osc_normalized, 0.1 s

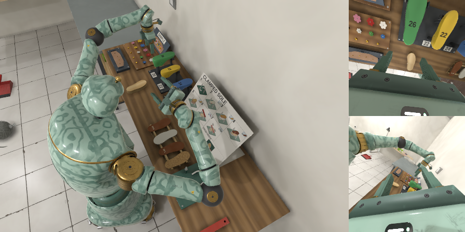R 400 -22 378, -1 100 -1, 68 1 73, 75. L 598 388 243, 1 0 -100, -18 -98 0, 74. Base. Camera 89 -565 1059, 33 46 -82, 81 -59 0

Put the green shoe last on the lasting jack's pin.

done
